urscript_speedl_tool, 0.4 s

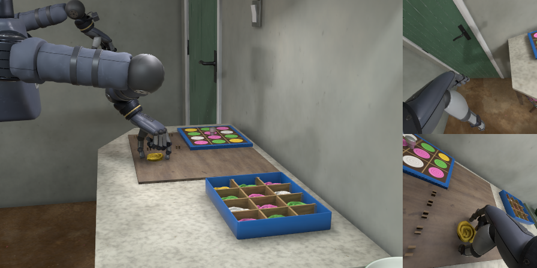R -144 413 1399, 0 100 0, 98 0 -19, 42, tips 15 8 124, 15 85 125, 6 44 74, -10 41 66, -21 39 59. L -390 171 1908, 0 100 0, -68 0 -73, 96, tips 15 12 123, 21 -106 124, 4 -106 125, -13 -107 122, -28 -104 102. Base. Camera 436, 0 24 97, 100 0 0

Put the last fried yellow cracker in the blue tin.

speedl(in_tool([0.000, 0.000, 0.000, 0.00, 0.00, 0.00]), a=5) # right
rq_move(171) # right
set_thumb([0.000, 0.008, 0.000]) # right
set_index([0.000, -0.015, 0.000]) # right
set_middle([0.000, 0.000, 0.000]) # right
set_ring([0.000, 0.000, 0.000]) # right
set_little([0.000, 0.000, 0.000]) # right
speedl(in_tool([0.000, 0.000, 0.000, 0.00, 0.00, 0.00]), a=5) # left
rq_move(0) # left
set_thumb([0.000, 0.000, 0.000]) # left
set_index([0.000, 0.000, 0.000]) # left
set_middle([0.000, 0.000, 0.000]) # left
set_ring([0.000, 0.000, 0.000]) # left
set_little([0.000, 0.000, 0.000]) # left
set_base([0.000, 0.000, 0.000])
